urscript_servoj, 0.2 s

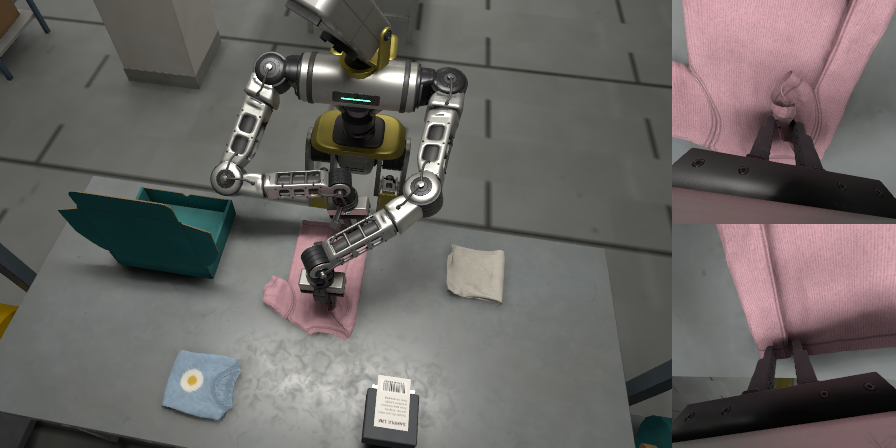R joints 56 20 -92 119 53 -80 99, 261 32 25, 0 24 -97, 0 -97 -24, 24. L joints 80 -3 -105 54 87 -78 -122, 502 -15 34, -1 10 -99, 1 99 10, 26. Torso joints 427. Base. Camera 1004 83 1207, -53 -8 -84, -15 99 0
servoj([0.9856, 0.3464, -1.6113, 2.0809, 0.9318, -1.3953, 1.7326]) # right
rq_move(200) # right
servoj([1.4002, -0.0529, -1.8247, 0.9408, 1.5254, -1.3623, -2.1235]) # left
rq_move(194) # left
set_torso([0.427])
set_base([0.000, 0.000, 0.0000])

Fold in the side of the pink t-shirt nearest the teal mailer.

servoj([1.0055, 0.3133, -1.6200, 2.0605, 0.9609, -1.4648, 1.7473]) # right
servoj([1.4052, -0.0381, -1.8143, 0.9638, 1.5280, -1.3545, -2.1180]) # left
set_base([0.000, 0.000, -0.0002])
